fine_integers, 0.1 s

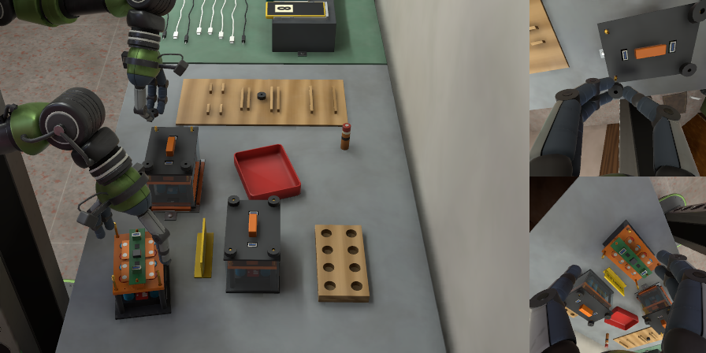R 338 -221 173, 0 0 -100, -94 34 0, 106, tips 0 -62 145, 12 61 146, -12 61 147. L 256 131 157, 1 3 -100, -8 -100 -3, 11, tips 0 14 144, 12 -14 146, -12 -14 146. Base. Camera 685 -898 1004, -14 71 -69, 98 19 0
33783,-22097,17267,-17990,25731,-8,10586,0,-6203,14550,1151,6090,14639,-1152,6097,14698,25551,13111,15652,-31127,1300,-92,1050,0,1404,14429,1152,-1350,14592,-1151,-1362,14592,0,0,0

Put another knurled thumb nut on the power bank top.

33780,-22112,17267,-17991,25733,-6,10615,0,-6230,14544,1151,6049,14717,-1151,6135,14691,25661,13223,15533,-31128,1298,-92,0,0,226,13924,1152,-220,14137,-1151,-403,14215,-2,9,1
